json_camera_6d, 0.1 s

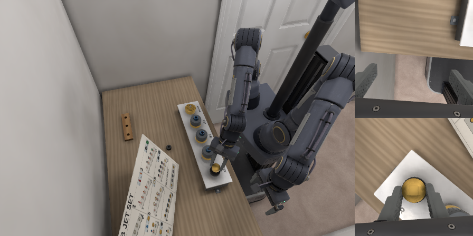R 171 206 932, -21 84 50, -86 -40 31, 35. L 309 288 794, -9 62 78, -25 -77 59, 110. Base. Camera 1812, 0 -61 -79
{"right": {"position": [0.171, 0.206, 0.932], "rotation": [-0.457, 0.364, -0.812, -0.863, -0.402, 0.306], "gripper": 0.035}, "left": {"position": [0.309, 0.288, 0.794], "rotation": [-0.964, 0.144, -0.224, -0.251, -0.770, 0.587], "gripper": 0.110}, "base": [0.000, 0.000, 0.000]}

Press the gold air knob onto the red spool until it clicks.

{"right": {"position": [0.171, 0.209, 0.936], "rotation": [-0.457, 0.364, -0.812, -0.863, -0.402, 0.305], "gripper": 0.025}, "left": {"position": [0.309, 0.288, 0.794], "rotation": [-0.964, 0.144, -0.224, -0.251, -0.770, 0.587], "gripper": 0.110}, "base": [0.000, 0.000, 0.000]}
